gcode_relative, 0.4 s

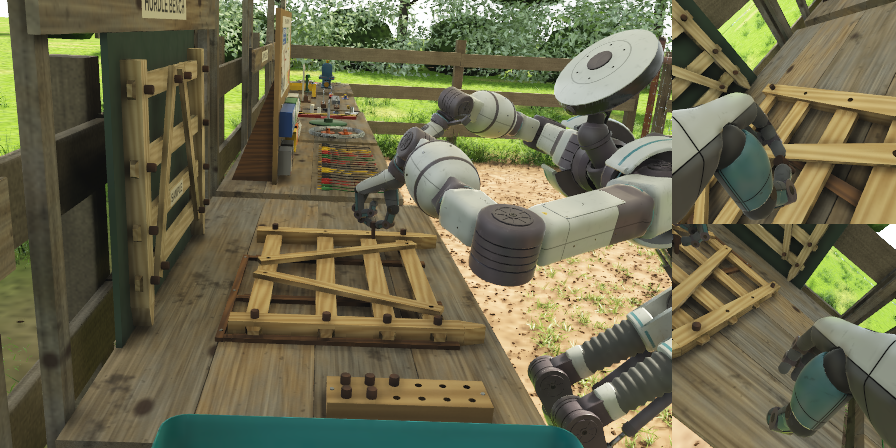R 528 -424 159, -1 -1 -100, 98 17 -1, 52, tips 21 22 153, 30 94 155, 5 94 155. L 687 -35 107, 2 -1 -100, -84 55 -2, 3, tips 24 -40 133, 27 -73 136, 9 -55 81. Base. Camera 834 1540 588, -3 -96 -29, -100 2 5

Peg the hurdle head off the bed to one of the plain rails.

T1 G91 G1 X0.0 Y0.0 Z0.0 A0.0 B0.0 C0.0 S51.7
T2 G91 G1 X-1.1 Y-94.5 Z-0.4 A-0.5 B0.0 C0.0 S0.0
